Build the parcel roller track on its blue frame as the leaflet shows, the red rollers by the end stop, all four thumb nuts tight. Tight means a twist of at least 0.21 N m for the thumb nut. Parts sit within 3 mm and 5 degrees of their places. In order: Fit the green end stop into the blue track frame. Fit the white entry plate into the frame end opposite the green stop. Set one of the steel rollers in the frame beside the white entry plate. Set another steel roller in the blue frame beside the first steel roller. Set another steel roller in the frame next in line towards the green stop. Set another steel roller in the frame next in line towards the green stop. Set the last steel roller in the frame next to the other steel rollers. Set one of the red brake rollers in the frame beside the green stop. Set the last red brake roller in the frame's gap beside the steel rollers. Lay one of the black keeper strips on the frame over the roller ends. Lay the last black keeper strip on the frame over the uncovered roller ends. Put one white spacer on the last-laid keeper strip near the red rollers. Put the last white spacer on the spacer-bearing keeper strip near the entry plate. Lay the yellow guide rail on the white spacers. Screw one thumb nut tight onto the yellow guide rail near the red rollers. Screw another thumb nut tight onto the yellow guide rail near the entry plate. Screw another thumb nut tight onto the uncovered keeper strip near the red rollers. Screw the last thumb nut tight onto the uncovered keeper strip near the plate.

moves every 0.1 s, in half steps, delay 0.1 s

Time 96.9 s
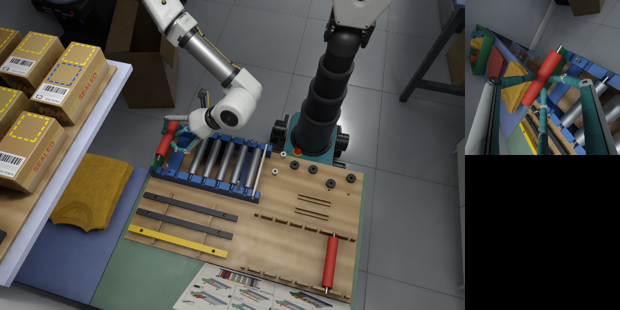C561 R447714390432571519568571481028t500476699i515512698m486512698e447617438

R504526498
R504540500
R503550501500500500500e507518486
R502554504
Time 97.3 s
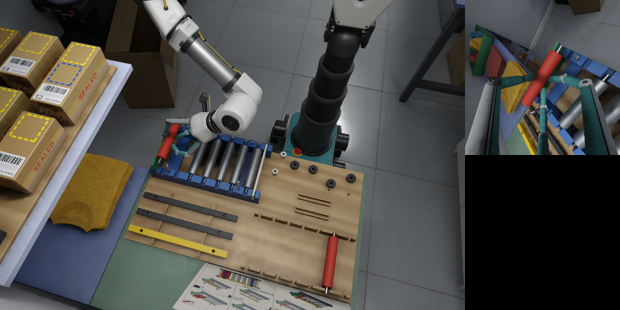C561 R447719389432570519567571480028t500476699i515512698m486512698e448620436

R503552501
R503542501
R503534501
R503526503
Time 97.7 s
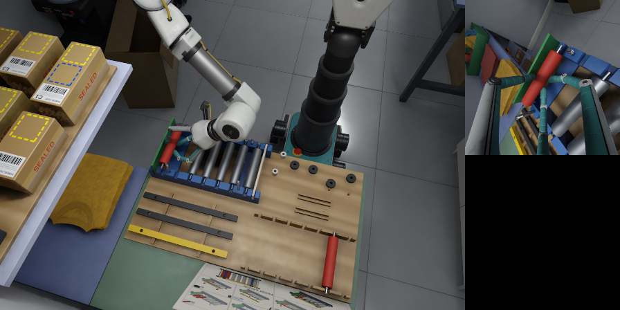C561 R447728389432570519568571480028t500476699i514512698m486512698e450623433

R503522501
R503516501
R503512501
hold
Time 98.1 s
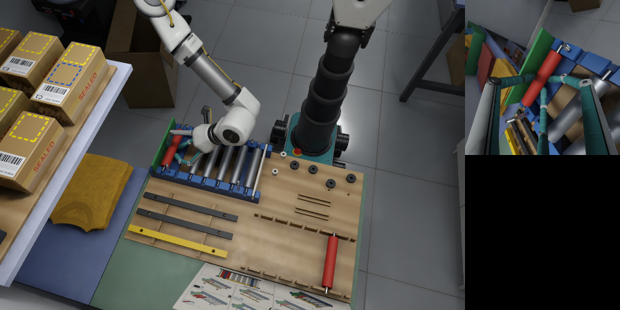C561 R447732390432570519568571480028t500476699i514512698m486512698e450626432

hold
hold
hold
Rt500507498i498495499m503495498
Rt500503499i502498500m498498500
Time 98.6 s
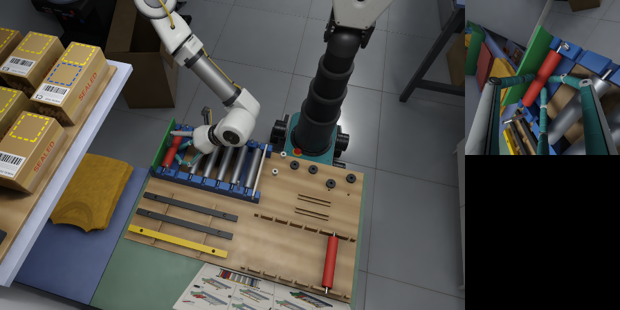C561 R447734390432570519568571480028t500476699i514512698m486512698e451626432

R503496501498502501500t500498500i508501501m492501501
R503494501t500497501i509502502m490502502
R510488498t500497501i510502502m490502502
R518480497t500498500m493501501
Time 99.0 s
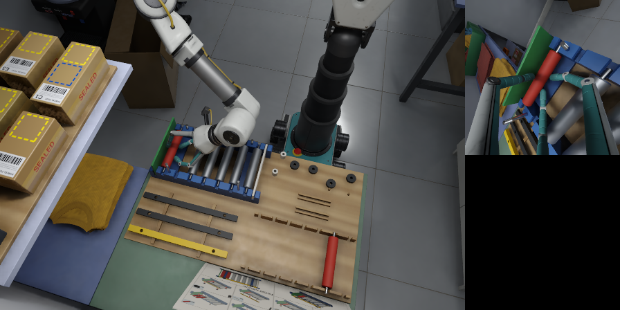C561 R447733389432571519567571479039t500473700i522513699m478514699e451626432

R530468494i501501500m497500500
R536460492i499500500m500500499
R529460492m502500500
R520464496m502500500
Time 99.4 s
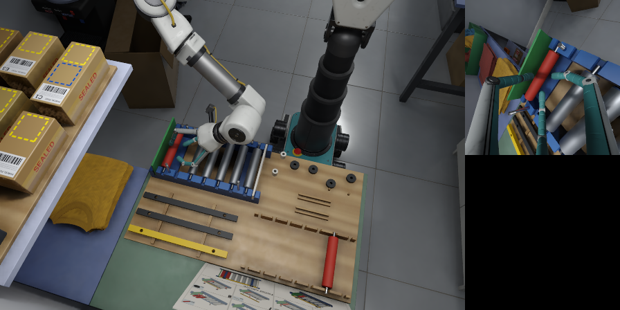C561 R452729388432571519567571479044t500472699i525514700m475514699e451625431

R517466493499500498500m501500500
R522464486498500496500e501480493
R543462469497500493500
R566460449497500488500
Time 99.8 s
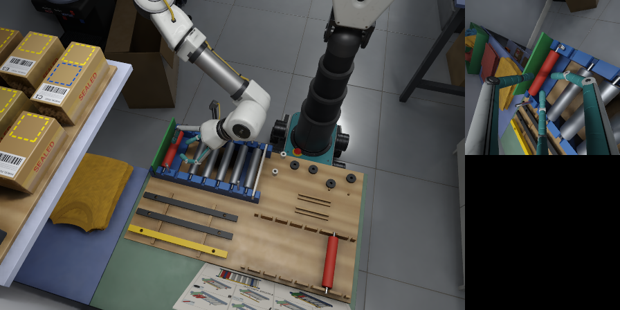C561 R455723387433572518568570479043t500472699i524514700m476514700e451623430

R590460430495500483500
R605460418495500478500
R615460411495500476500e539486438
R619462410495500476500e543484437
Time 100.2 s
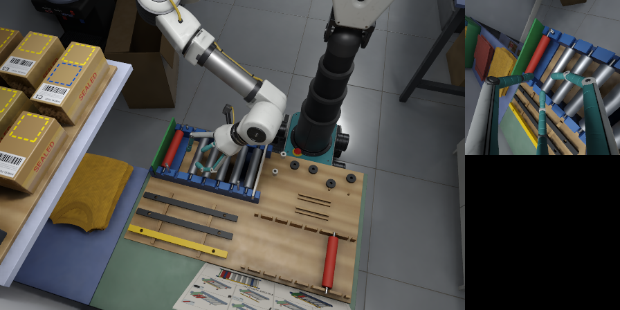C561 R470717375440578516575562477043t500472699i524514700m476514700e455620423

R619466410493500477500e546484438
R619472410492500475500e550490438
R617484411492498475500
R619496410492498475500
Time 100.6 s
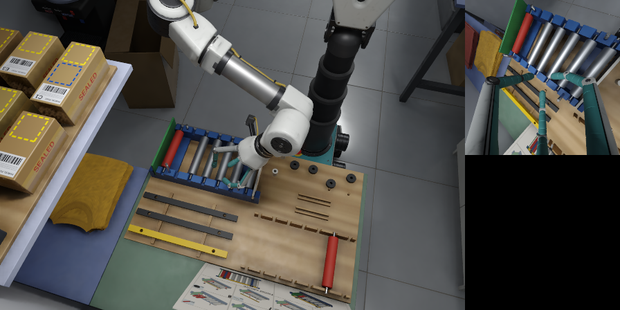C561 R490713359451586513583550475043t500472699i524514700m476514700e463618411

R617510411492498475500
R619518410492500475500
R616524409492500475500e572526444
R617526411495500476500e577524446
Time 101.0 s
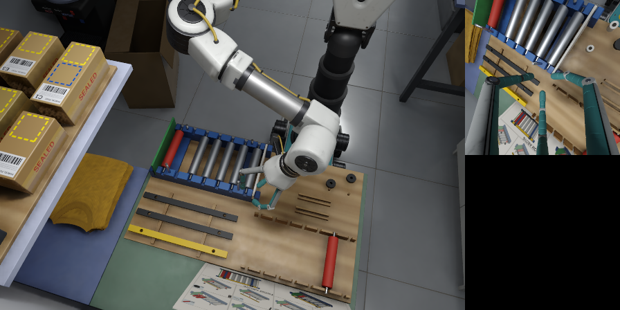C561 R510715344464593510589537474043t500472699i524514700m476514700e474620401

R616526409492498475500
R619528410492498475500
R617528411492498475500
R617528411492500475500
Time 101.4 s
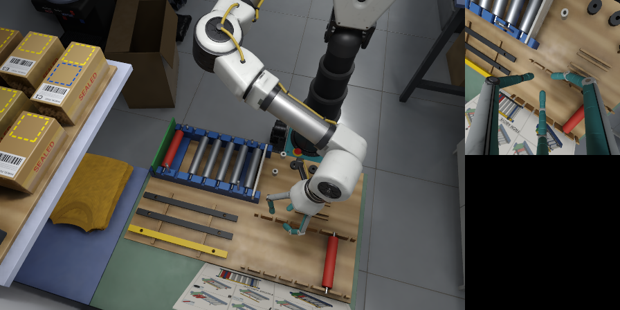C561 R531721328477597507593524473043t500472699i524514700m476514700e488625392

R617528411492500475500e599532463
R615528411490500476500e607528465
R606528417491500478500
R592528429492500482500
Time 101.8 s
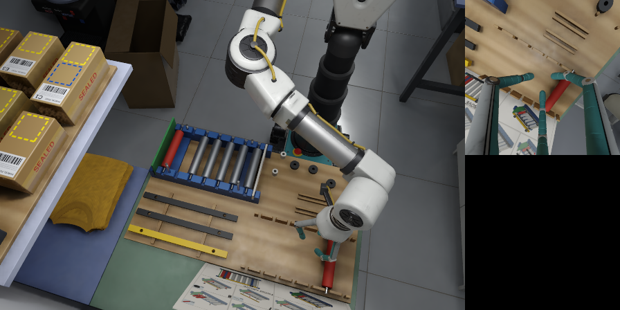C561 R551726312491600503596509473043t500472699i524514700m476514700e505631385

R568530450494500485500
R546528466
R525520483496500495500
hold
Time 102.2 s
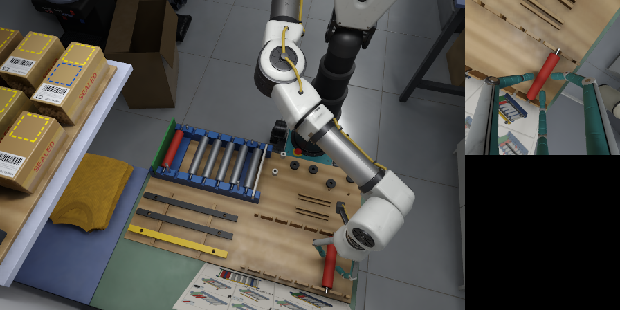C561 R562731304499600501596501472043t500472699i524514700m476514700e521635383

hold
hold
hold
hold
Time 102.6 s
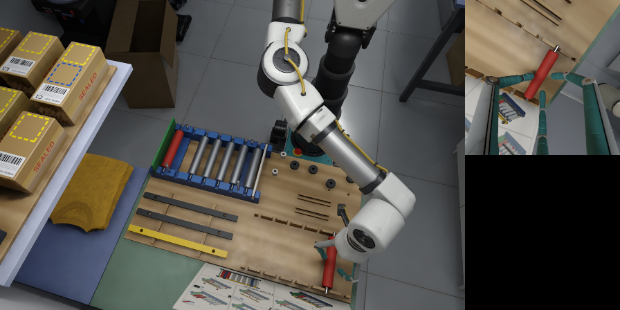C561 R563732303500600500596500472043t500472699i524514700m476514700e522636383

hold
R501516502
R501534502500498500500
R502544504
R502540504
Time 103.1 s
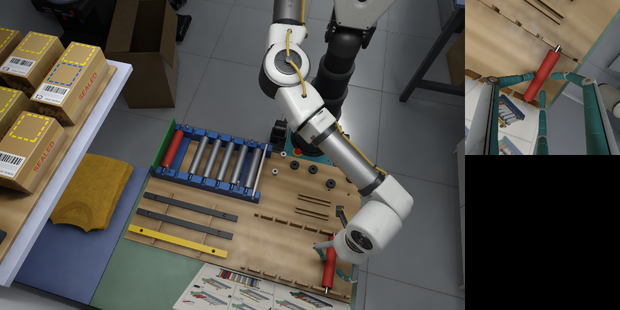C561 R563736303500600500596500473043t500472699i524514700m476514700e523638383

R502524504
hold
hold
hold
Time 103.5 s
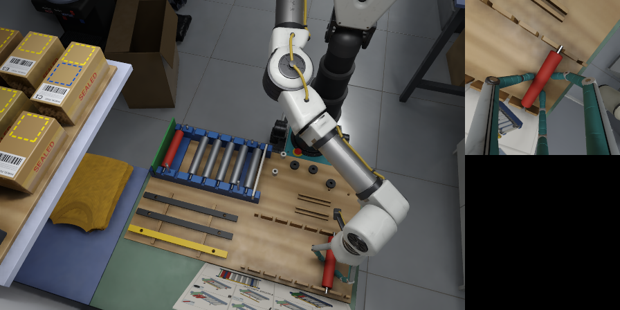C561 R563740303500600500596500473043t500472699i524514700m476514700e526641384

Rt500503500i497498500m502499500
Rt500505500i495497500m504497500
hold
Rt500502499i496498499m503498499
Rt500506498i492495497m508496497
Rt500508497i490494496m509494496
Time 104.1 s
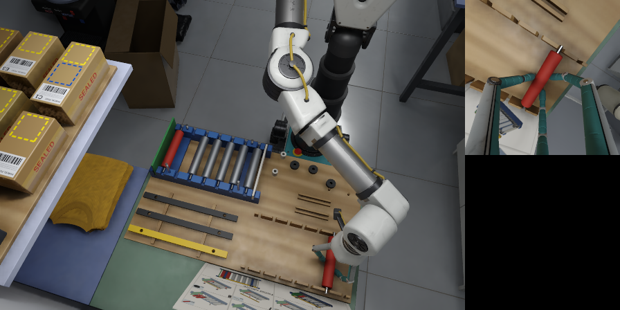C561 R563740303500600500596500473036t500474699i520512700m479512699e526641384

R501494502t500509498i491493497m509494497
R501480502
R501464502
R498448505i494494498
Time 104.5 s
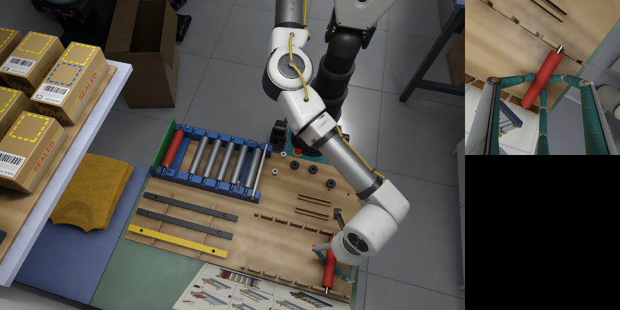C561 R563739303500600500596500473030t500475699i516512698m484512698e525640384

R491442510
R475444523e435468505
R456448540e410468511
R428454562e377470527
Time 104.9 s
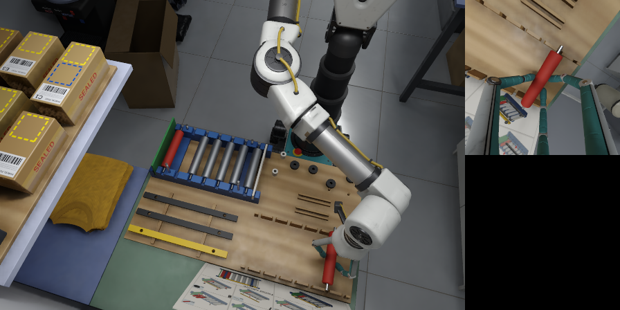C561 R561730305500600500596500473030t500475699i516512698m484512698e518636383

R405456580e356472544
R390458591e351472557
R386458595e355472569
R384458598e363472578
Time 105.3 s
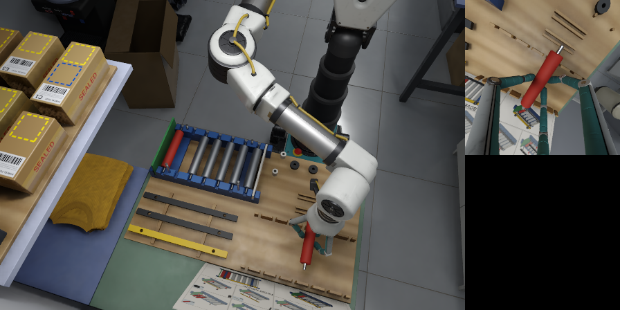C561 R545723317500600499596500473025t500476699i512510697m487511697e495631390

R384458598e373470585
R384456598
R384458598
R384460598
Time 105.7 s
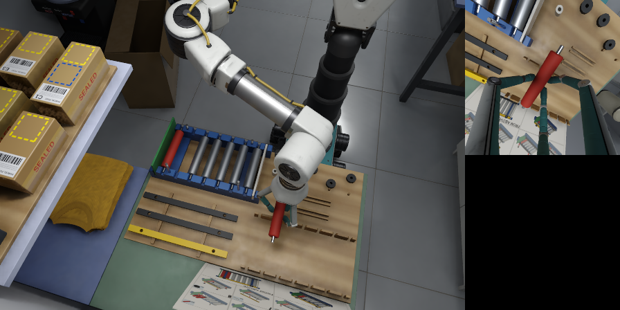C561 R525717333500600499596500473025t500476699i512510697m487511697e472626404

R384462598
R384470598e416476615
R384482598e425478617
R384496598e434486623
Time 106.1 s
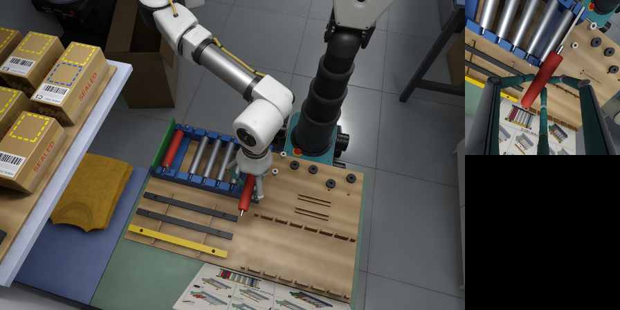C561 R505711349500600499596500473025t500476699i512510697m487511697e456622422

R384506598e442490626
R384516598e451494626
R384524598e459494625
R384528598
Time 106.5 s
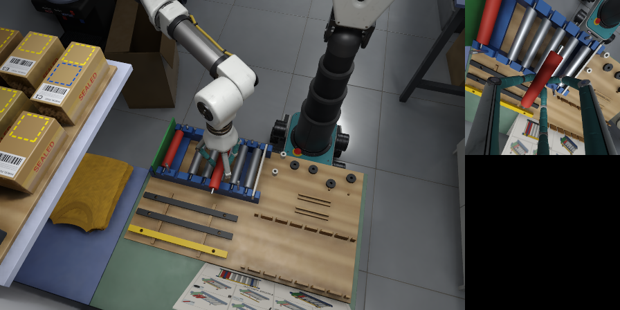C561 R485713365500600500596500473025t500476699i512510697m487511697e445620443

R386530595
R396530588
R408532577
R431534559
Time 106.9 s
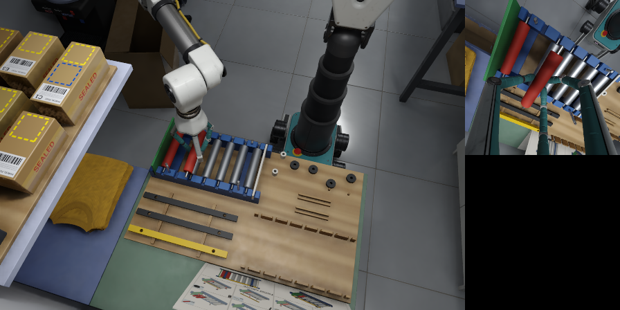C561 R466718380500600500596500473025t500476699i512510697m487511697e440619463

R453536539
R477534523
R493528509
R500518504
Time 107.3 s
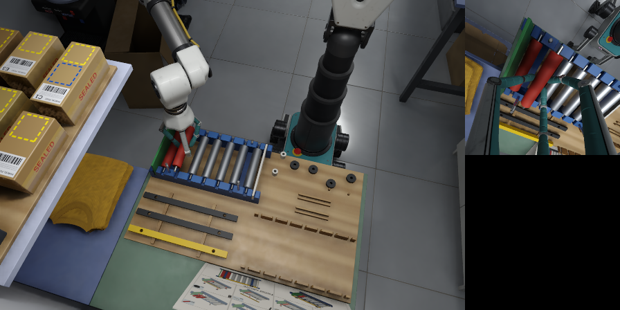C561 R457725387500600500596500473025t500476699i512510697m487511697e440620471

hold
R503500501
hold
hold
hold
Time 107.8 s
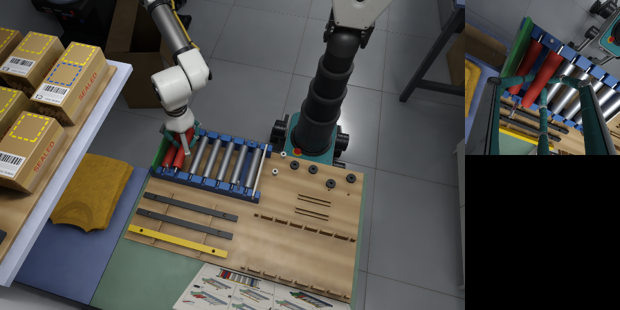C561 R457727387500600500596500473025t500476699i512510697m487511697e440620471

hold
R503502503494502502500
R503508503490500502500
R506510504488500503500
R506508504488500503500
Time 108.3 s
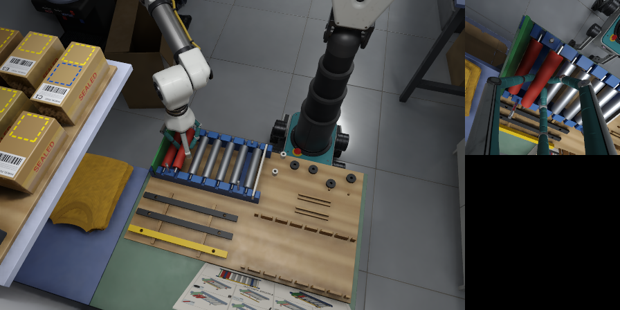C561 R457728387499600497596500473025t500476699i512510697m487511697e440621472

R505510502
R503514503
R503518501
R503518501
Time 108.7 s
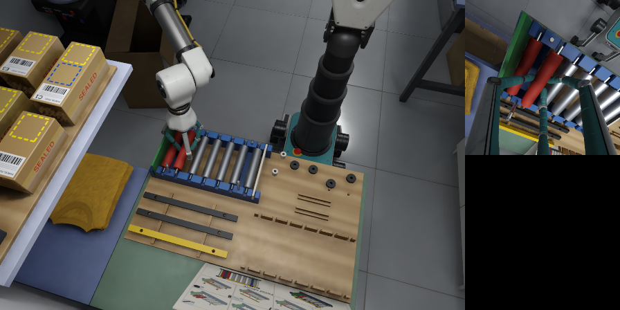C561 R458730387498600493596500473025t500476699i512510697m487511697e440621474

R503516501
R503512501
hold
hold
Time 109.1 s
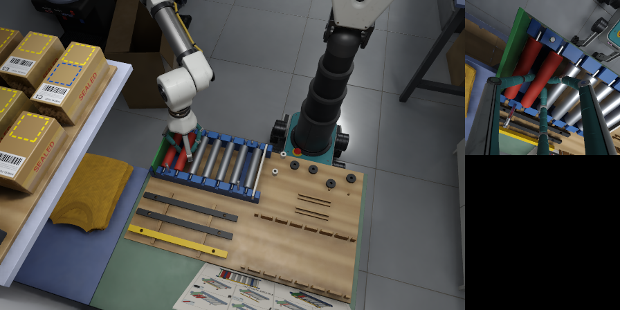C561 R458733387498600493596500473025t500476699i512510697m487511697e440622473

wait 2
Rt500507498i500496499m501496499
Rt500503499i505499500m496499501
R503496501500502500500t500498500i510502502m491502502
R503494501t500497500i512503502m489503502
R503482501t500497501i510503502m490503502
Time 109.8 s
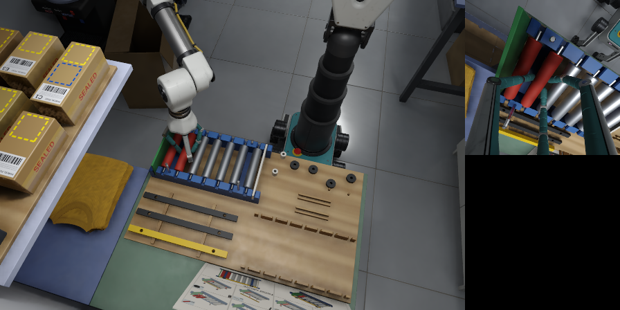C561 R458734387498600493596500473030t500475699i516511698m484512698e440622473

R503468503t500498501i507503501m494502501
R503456503i503502500m498500500
R503450501i499500500m501499500
R500456496500506500500t500501500
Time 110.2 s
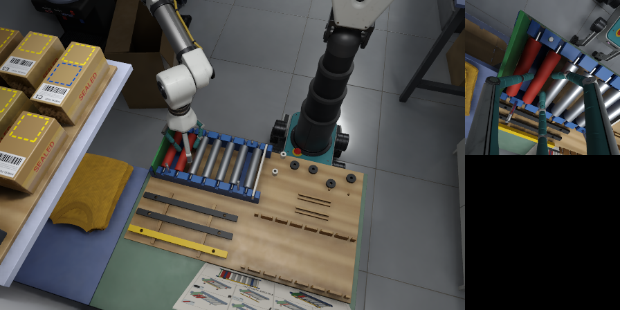C561 R458730387498600493596500472046t500471700i526515700m474515700e440621474

R504466488502514499500m501500500e499486492
R505480470502532499500
R506488448504552498500
R507494423504576498500
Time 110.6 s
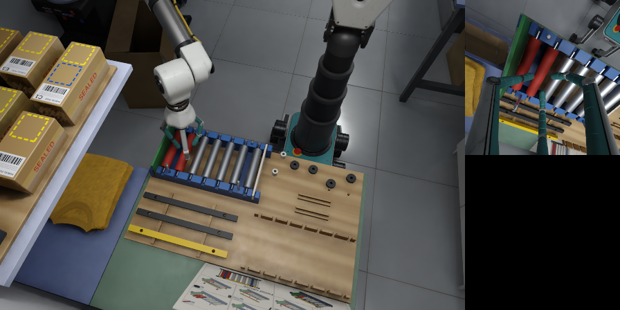C561 R458724385498600493594499465043t500472700i524514700m476514700e439619473

R509496406504596498500
R511498391504610498500
R512500387503616497500
R511502385502618495500e532520385
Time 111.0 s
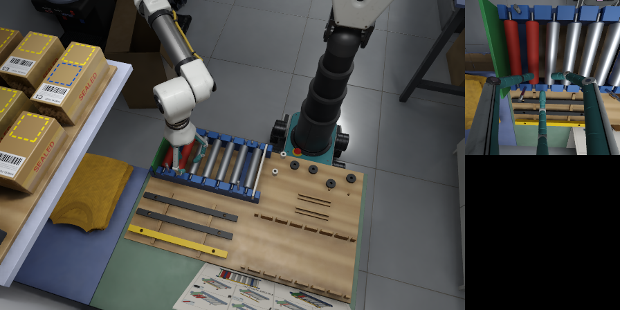C561 R459724371497600497565500424043t500472700i524514700m476514699e441622458

R511508390500616496500e536518394
R509518401500604496500
R509530416499588498500
R507544439499566498500
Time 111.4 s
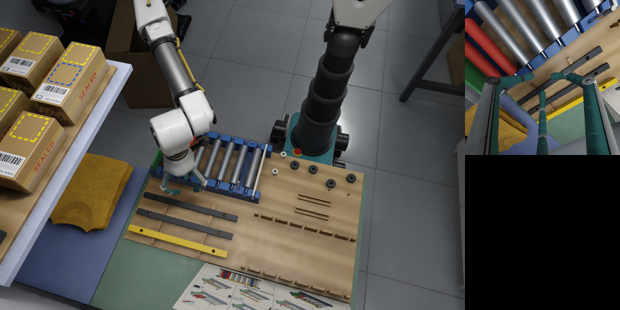C561 R460725352499600500505500400043t500472700i524514700m476514699e447625439

R505548459497544499500
R503536481497524499500
R502520495498510501500
R502504499
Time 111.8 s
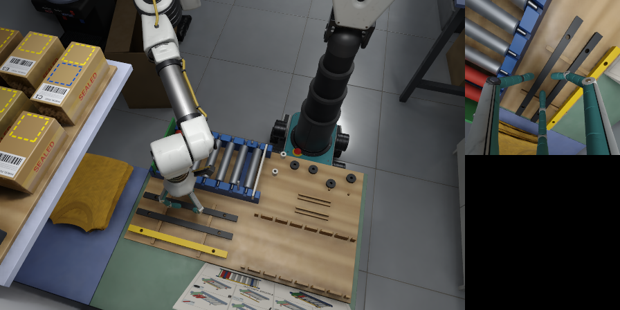C561 R461733343501600501474501403043t500472700i524514700m476514699e452630430

hold
hold
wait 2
R503512501
R502524499
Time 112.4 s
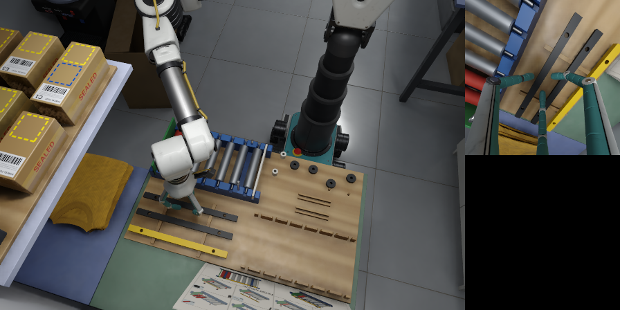C561 R461734343500600500473500404043t500472700i524514700m476514699e452631430

R502534499
R502530499
R503518501
hold
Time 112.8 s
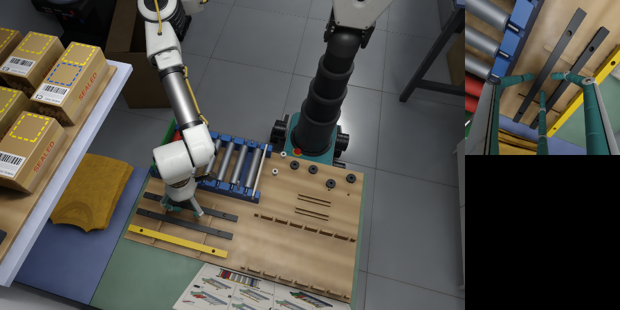C561 R461739343500600500473500404043t500472700i524514700m476514699e454633429

hold
hold
Rt500504500i497499500m502499500
Rt500510500i493496500m507496500
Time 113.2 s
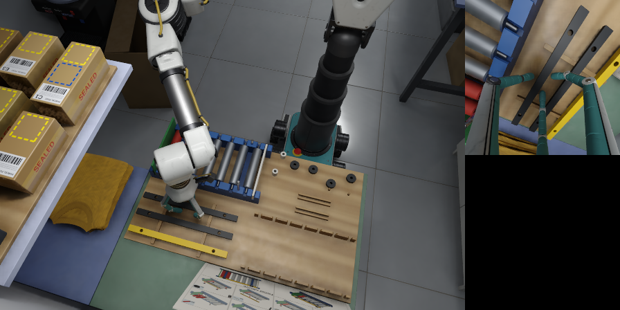C561 R461740343500600500473500404043t500472700i524514700m476514699e454634429

Rt500502500i498499500m502499500
Rt500506498i493496498m507496498
Rt500506498i493496498m507496498
hold
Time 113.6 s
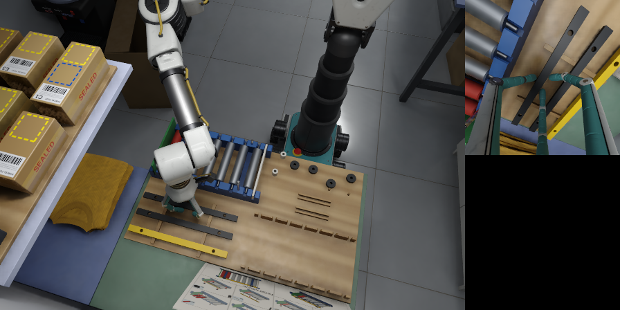C561 R461740343500600500473500404028t500480699i518511699m482511699e454634429

hold
Ri498497500m502497500
R503494501t500504499
R503482501
R503464501e494482502
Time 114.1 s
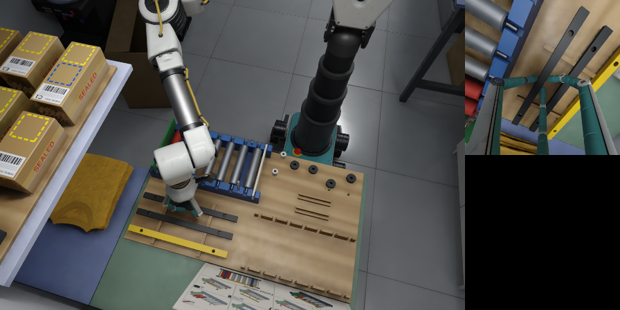C561 R461740343500600500473500404022t500482699i514509699m485509699e454634429

R503440501e490470506
R501422502
R502410504
R503406507
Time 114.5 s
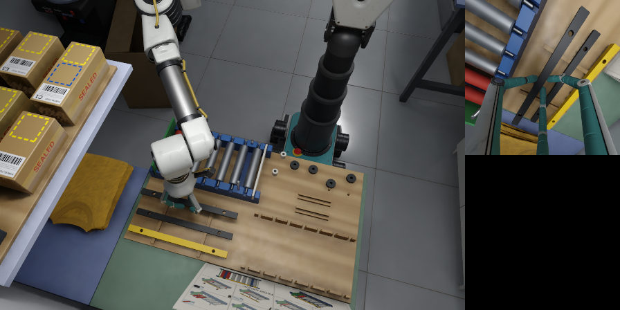C561 R461731343500600500473500404022t500482699i514509699m485509699e452630430

R511410521
R519416540
R529440566
R537462589e468478574
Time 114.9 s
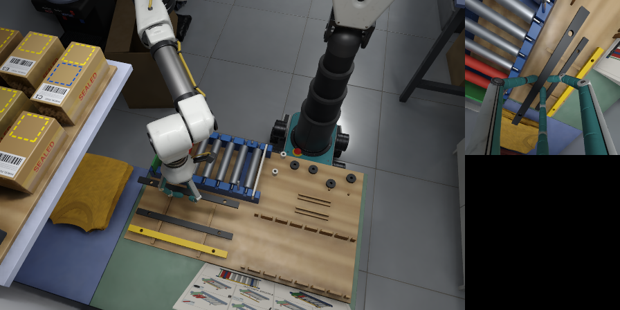C561 R462717347500600500473500404022t500482699i514509699m486509699e449624435

R542484606e469484582
R546494615
R549500618
R550504620
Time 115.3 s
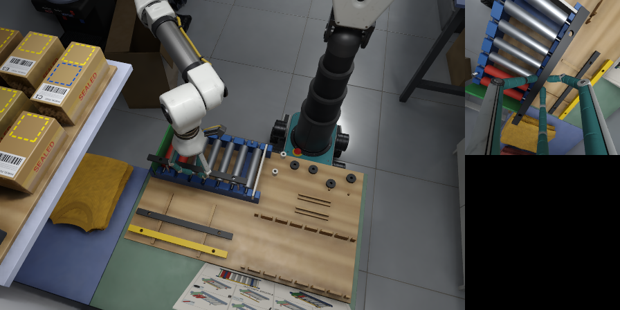C561 R469714364500600499473499404022t500482699i514509699m486509699e443621448

R550508620
R549512618
R545512609
R540514596
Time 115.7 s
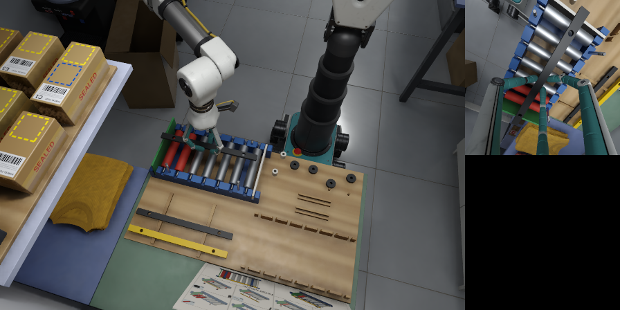C561 R476716384500600499473499404022t500482699i514509699m486509699e440621463

R530518572
R520524548
R513528525
R506528510
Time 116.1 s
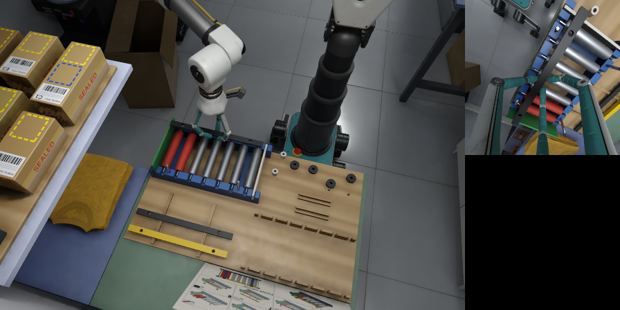C561 R481719395500600500473500404022t500482699i514509699m486509699e440621473

R504522505
hold
hold
hold
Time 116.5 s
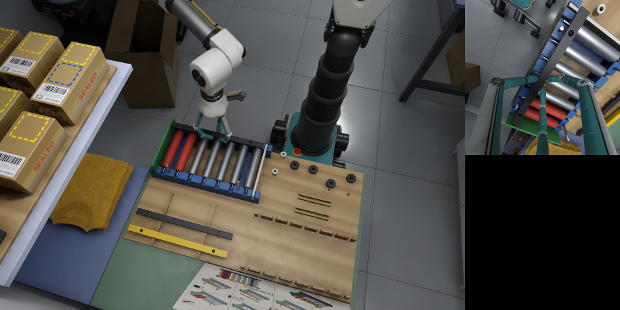C561 R481723396500600500473500404022t500482699i514509699m486509699e440622473

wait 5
R505496507
R507496512503500501500
R509496518504500500500
R508496520
R507496517504498498500
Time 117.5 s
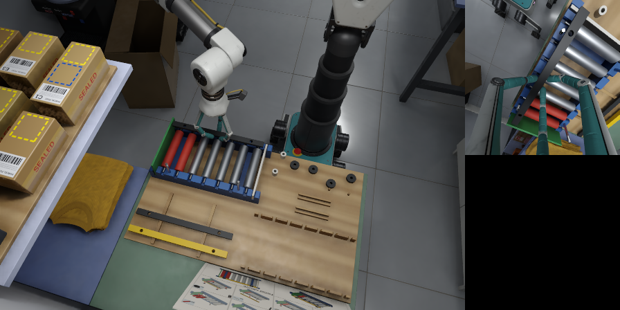C561 R482723397500600501473501404022t500482699i514509699m486509699e440622473

R505496513
R506498508
R504500505
R503504503
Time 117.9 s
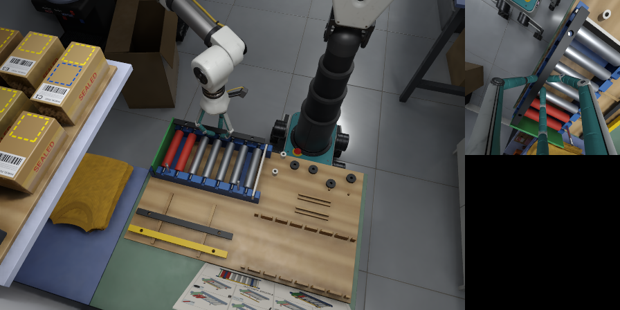C561 R482723400501600503474503404022t500482699i514509699m486509699e440622474

R503504501
R503506501
R503506501
R503506501
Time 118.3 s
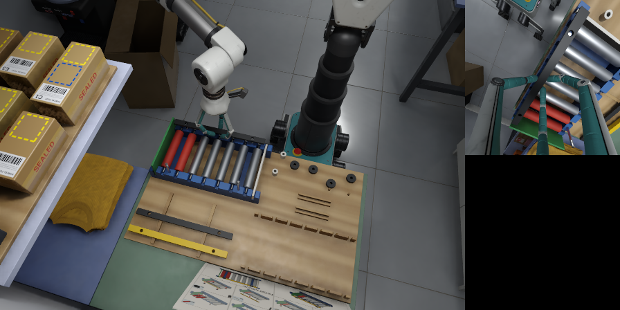C561 R482724400501600503474503404022t500482699i514509699m486509699e440622474

hold
hold
hold
R503508501
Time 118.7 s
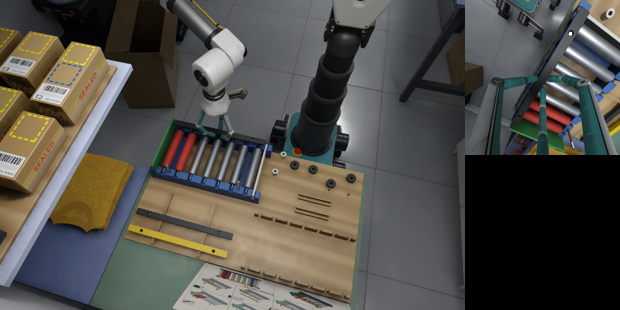C561 R482725400501600503474503404022t500482699i514509699m486509699e440622473

R503520501e501502493
R503524501e500498494
R503518501e500500496
hold
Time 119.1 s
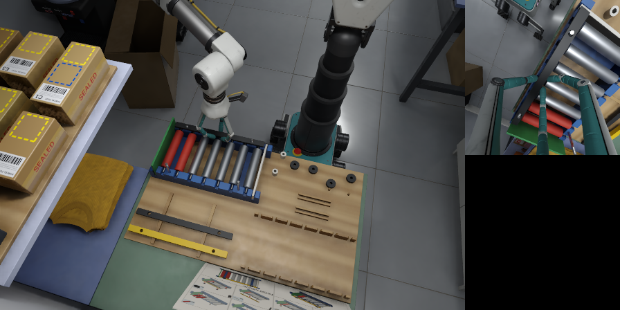C561 R482728400501600503474503404022t500482699i514509699m486509699e440623472

hold
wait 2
Rt500502500i499499500m501499500
R503496501500502500500t500501500i500501500m500500501
Rt500499500i501501500m499500500
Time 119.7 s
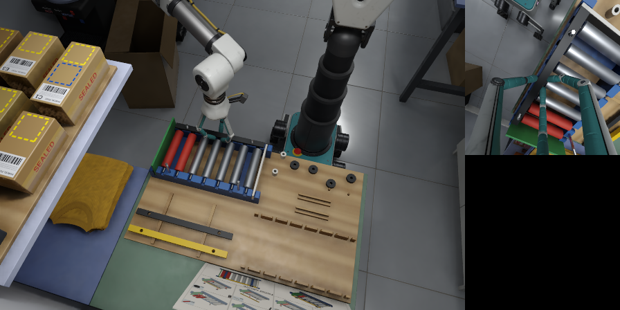C561 R483729400501600503474503404022t500481699i514509699m486509699e440623472

R503494501t500498500i502501500m498501500
R501484502t500497500i503501500m498501499
R503472501t500497500i503501500m497501500
R500468496500494500500t500497500i505502500m495502500
